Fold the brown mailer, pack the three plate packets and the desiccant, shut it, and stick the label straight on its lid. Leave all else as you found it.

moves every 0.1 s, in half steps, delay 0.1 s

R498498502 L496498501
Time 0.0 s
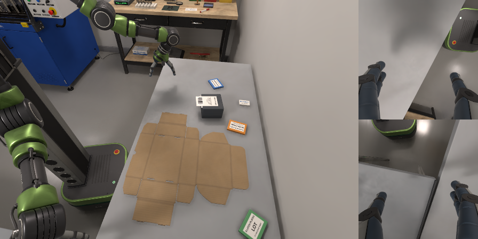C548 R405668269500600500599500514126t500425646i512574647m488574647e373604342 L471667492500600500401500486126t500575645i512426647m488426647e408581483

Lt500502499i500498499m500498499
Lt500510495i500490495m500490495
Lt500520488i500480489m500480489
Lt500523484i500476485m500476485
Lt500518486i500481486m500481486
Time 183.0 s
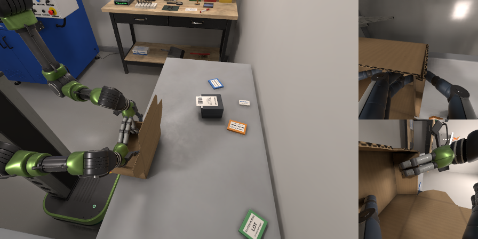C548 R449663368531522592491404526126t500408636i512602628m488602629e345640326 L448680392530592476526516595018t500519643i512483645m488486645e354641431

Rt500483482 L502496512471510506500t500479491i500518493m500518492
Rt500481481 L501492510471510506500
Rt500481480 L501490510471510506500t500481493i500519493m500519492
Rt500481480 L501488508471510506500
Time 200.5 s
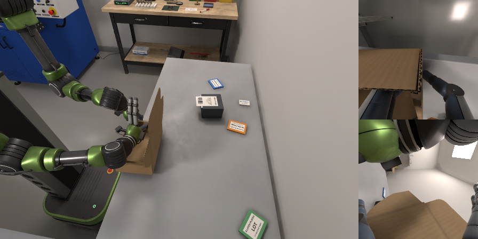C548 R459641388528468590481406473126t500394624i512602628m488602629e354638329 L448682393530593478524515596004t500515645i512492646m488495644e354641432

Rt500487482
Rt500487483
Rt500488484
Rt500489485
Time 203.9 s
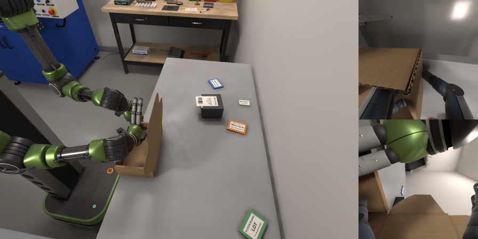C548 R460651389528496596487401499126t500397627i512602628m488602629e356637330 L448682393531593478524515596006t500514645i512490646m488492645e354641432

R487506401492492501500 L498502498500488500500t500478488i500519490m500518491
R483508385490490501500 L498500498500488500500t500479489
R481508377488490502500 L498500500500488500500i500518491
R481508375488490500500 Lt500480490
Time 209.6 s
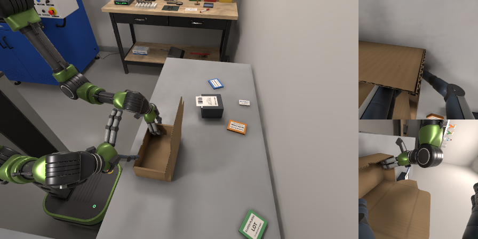C548 R454630346546515588482405525126t500397626i512602628m488602629e349639322 L473682389531593479522515596003t500514644i512494644m488494645e374636422

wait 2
Lt500486494i500508497m500508496
Lt500500501i500501500m500501500
Lt500501500i500499500m500499500
L500502500t500503500i500498500m500498500
Lt500503500i500497500m500497500
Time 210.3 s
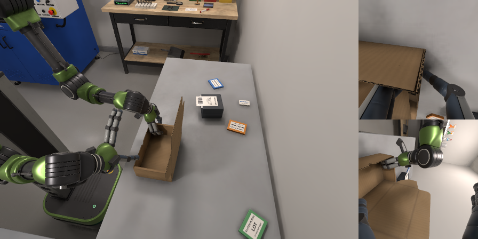C548 R454630346546515588482405525126t500397626i512602628m488602629e349639322 L473682390531593479522515596007t500516645i512492645m488492645e374636422

Lt500508500i500488501m500488501
Lt500517500i500479501m500479501
Lt500521500i500475501m500475501
Lt500514501i500481501m500481501
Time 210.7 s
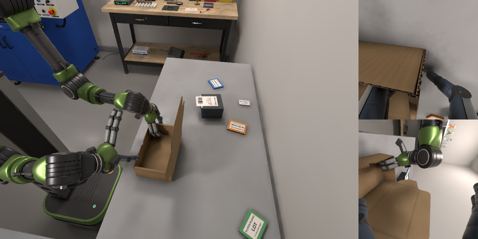C548 R454630346546515588482405525126t500397626i512602628m488602629e349639322 L473683389531593479522515597035t500529645i512477646m488477646e375636422

Lt500506500m500489500
Li500495500
hold
hold
Lt500501500
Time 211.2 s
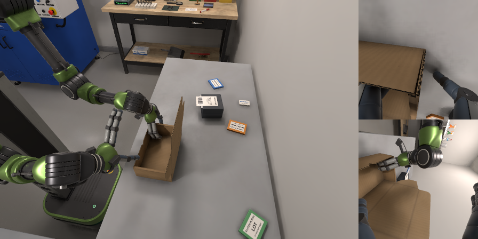C548 R454630346546515588482405525126t500397626i512602628m488602629e349639322 L473683389531593479522515597060t500539645i512462646m488462646e375636422

hold
hold
hold
hold
L496498503
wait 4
L498488500500500498500
L498476500499500496500
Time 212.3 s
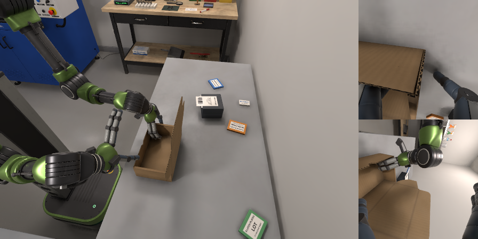C548 R454630346546515588482405525126t500397626i512602628m488602629e349639322 L473683390531593479522515597060t500539645i512462646m488462646e374636422

L496456501497502490500
L494440503496502486500
L492426503496502482500
L492418503494502483500
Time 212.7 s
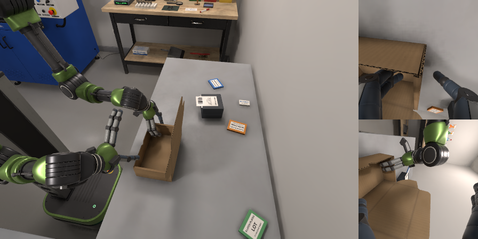C548 R454630346546515588482405525126t500397626i512602628m488602629e349639322 L473676390535591478523515596060t500539645i512462646m488462646e373637423

L495416505491504481500
L495420511489506481500
L496428519483508482500
L497436525480512485500
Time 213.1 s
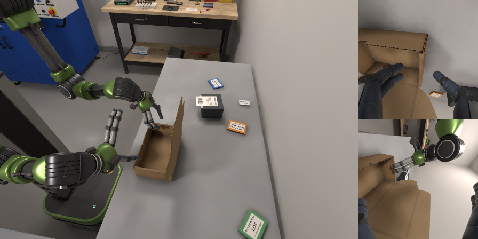C548 R454630346546515588482405525126t500397626i512602628m488602629e349639322 L472663390544586473527517595060t500539645i512462646m488462646e369638425

L499452524480512489500
L499466522483510492500
hold
hold
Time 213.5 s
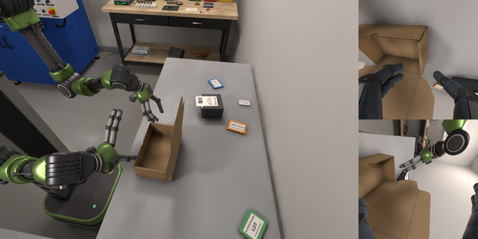C548 R454630346546515588482405525126t500397626i512602628m488602629e349639322 L472655394547579461534524591060t500539645i512462646m488462646e366639428

L498496502
hold
hold
R509504489494500499500t500510507i500490506m500490506
R521510475487500496500t500513509i500487508m500487508
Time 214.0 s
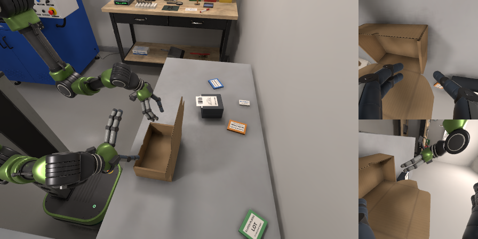C548 R454630346546515588482405525126t500397627i512602629m488602629e349639322 L472655394547579460534525590060t500539645i512462646m488462646e365639429

R543520448477500493500t500512508i500487508m500487508
R563528425466500490500t500510507i500488508m500489508
R574532403458498489500t500513509i500487509m500487509
R578534391454498490500t500512508i500488508m500487508
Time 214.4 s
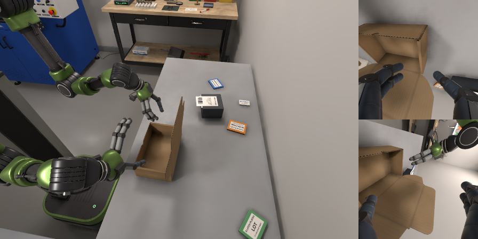C548 R461633338546524585478410537126t500412638i512586639m488586639e354638320 L472655394547579460534525590060t500539645i512462646m488462646e365639429

R573532383451496493500t500513506i500488506m500486506
R569528380449496495500t500513503i500487503m500487503
R560524375449494497500t500511501i500488501m500490501
R554520374449494499500t500506500i500494500
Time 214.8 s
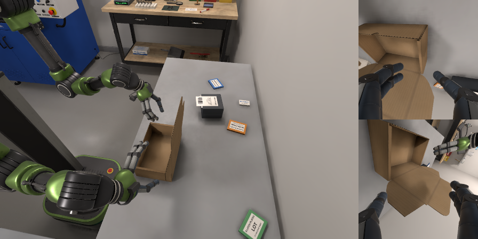C548 R473639319545543578473423558123t500429645i512570647m488569647e366632314 L472655394547579460534525590060t500539645i512462646m488462646e365639429

R547516369450494501500t500506500i500495500m500495500
R541512367450492503500t500505501i500497501m500497501
R532508366450492507500t500512503i500491502m500491502
R525504373453492508500t500504501i500497501m500497501
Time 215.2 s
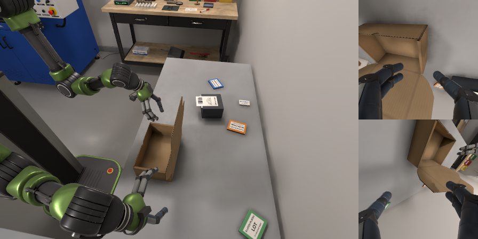C548 R481643298542563566470441575109t500437646i512563647m488563647e376626307 L472655394547579460534525590060t500539645i512462646m488462646e365639429

R516500395461492507500t500508501i500494501m500494501
R510496422471494506500t500495499i500503499m500503499
R504496455
R499496480490500501500
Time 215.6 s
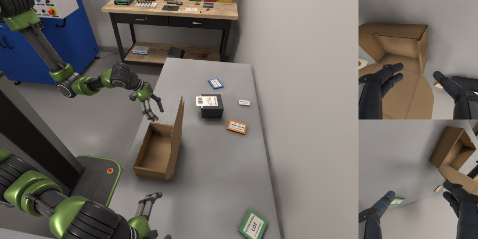C548 R484644281536576553469456584102t500441647i512560648m488560648e383619302 L472655394547579460534525590060t500539645i512462646m488462646e365639429

Rt500498499
R498498500498500500500
hold
hold
